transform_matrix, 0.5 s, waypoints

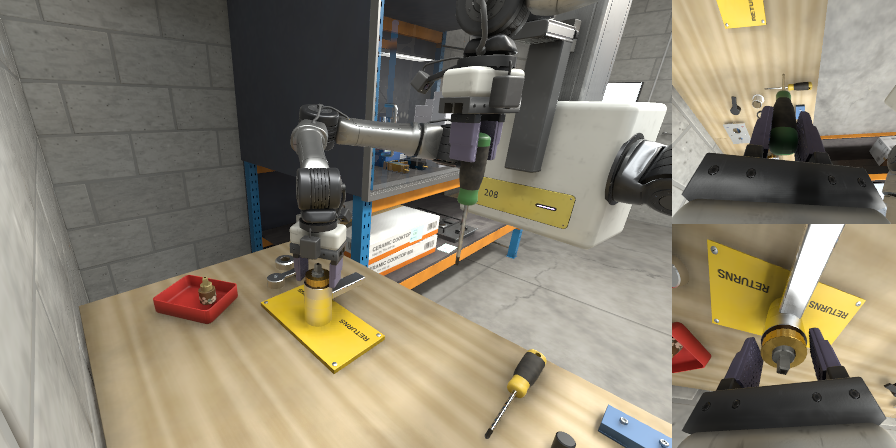R 531 -128 112, 0 0 -100, -60 80 0, 58. L 393 69 366, -1 2 -100, -99 12 1, 28. Base. Camera 804 343 426, -52 -78 -36, -84 55 2
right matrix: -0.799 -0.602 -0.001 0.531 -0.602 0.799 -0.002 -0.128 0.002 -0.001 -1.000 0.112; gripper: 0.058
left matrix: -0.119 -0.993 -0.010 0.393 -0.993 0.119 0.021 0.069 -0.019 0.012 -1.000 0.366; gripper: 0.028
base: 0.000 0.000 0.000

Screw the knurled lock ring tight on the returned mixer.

right matrix: 0.233 -0.973 0.002 0.531 -0.973 -0.233 -0.002 -0.128 0.002 -0.001 -1.000 0.112
left matrix: -0.119 -0.993 -0.010 0.393 -0.993 0.119 0.021 0.069 -0.020 0.012 -1.000 0.366; gripper: 0.000
